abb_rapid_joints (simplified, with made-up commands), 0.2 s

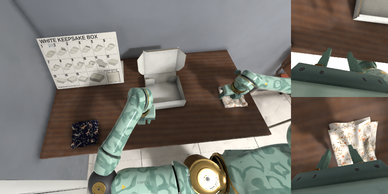R joints 104 19 -83 103 -145 120 39, 538 -42 29, 17 -4 -98, 4 -100 5, 54. L joints 127 99 -84 129 -132 141 -23, 360 436 125, 0 0 -100, 0 -100 0, 50. Torso joints 140. Base. Camera 121 408 764, 50 2 -87, -1 -100 -2
T_ROB_R: MoveAbsJ [103.6,18.9,-83.4,103.1,-145.1,119.9,39.3], v10, fine, tool0;
T_ROB_R: g_MoveTo 53.8;
T_ROB_L: MoveAbsJ [126.8,99.4,-84.2,129.4,-132.3,141.3,-23.0], v10, fine, tool0;
T_ROB_L: g_MoveTo 49.8;
Set_torso [139.9];
Set_base [0.0,0.0,0.0];

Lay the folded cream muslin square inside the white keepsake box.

T_ROB_R: MoveAbsJ [102.9,18.8,-83.7,103.0,-145.6,119.3,39.6], v30, fine, tool0;
